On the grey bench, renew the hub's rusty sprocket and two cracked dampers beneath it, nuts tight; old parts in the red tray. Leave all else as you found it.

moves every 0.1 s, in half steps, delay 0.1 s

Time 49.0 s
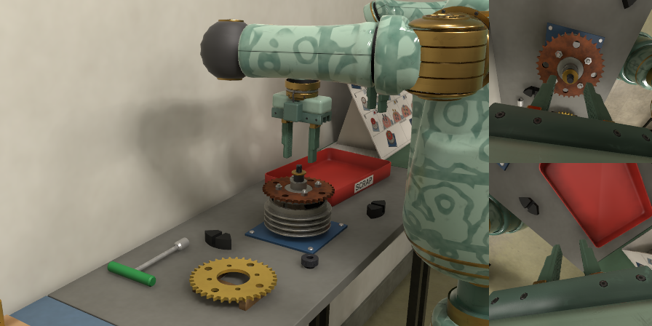C518 R577585615500600500457500590029e646533637 L528597557500600501583500444046e494532493

L500530498
L502536500
L502528500
L500516500e501522496
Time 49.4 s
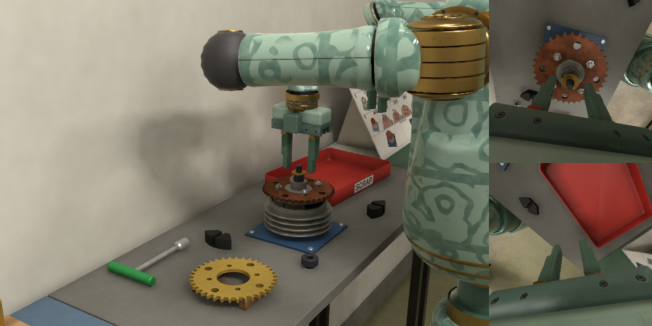C518 R577585615500600500457500590029e646533637 L529603557500600501583500444046e494536493

Le500512498
L500500498500500498479
hold
L502500500500500500500
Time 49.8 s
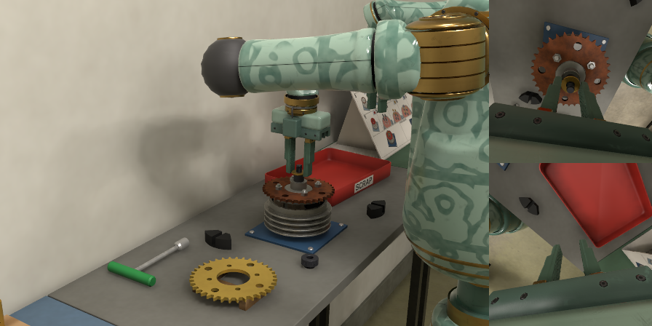C518 R577585615500600500457500590029e646533637 L528604557501600501583500444029e494539493

hold
hold
hold
L500480498
L500458498
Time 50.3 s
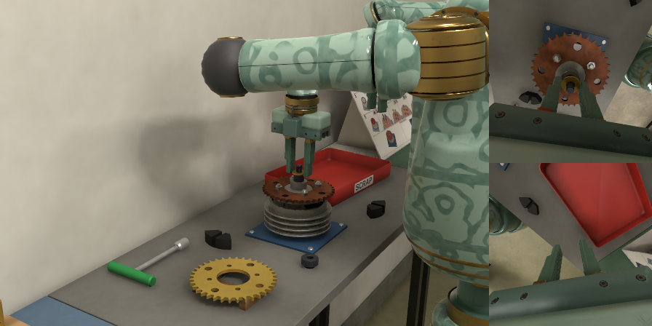C518 R577585615500600500457500590029e646533637 L528604557501600501583500444029e494539493

L500448500
L499456494
L488486462
L476522425
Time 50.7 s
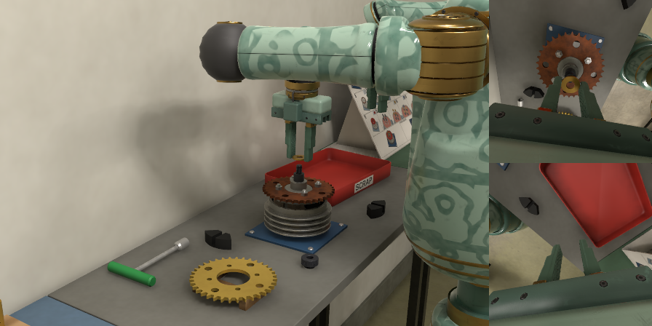C518 R577585615500600500457500590029e646533637 L528595556501600501583500444029e493532492

L467556405
L468578401
L471588406
L472592410
